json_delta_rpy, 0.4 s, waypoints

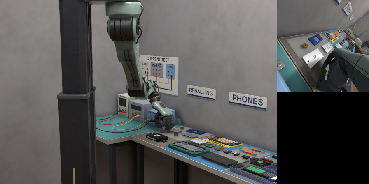R 267 561 18, -12 1 -99, 79 -60 -10, 12, tips 23 33 130, 24 76 131, 8 54 78, -13 50 69. Base. Camera 185 -1596 578, -3 99 -16, 100 3 -1

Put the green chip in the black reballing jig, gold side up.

{"arm": {"position": {"x": -5.5, "y": -18.8, "z": 28.6}, "rotation": {"roll": 3.3, "pitch": -1.1, "yaw": 13.1}, "grip": 0.00, "thumb": {"thumb_x": -0.4, "thumb_y": 3.1, "thumb_z": -1.9}, "index": {"index_x": 0.7, "index_y": -4.0, "index_z": -1.8}, "middle": {"middle_x": 0.0, "middle_y": -0.5, "middle_z": 0.6}, "ring": {"ring_x": 0.0, "ring_y": -0.1, "ring_z": 0.0}}}
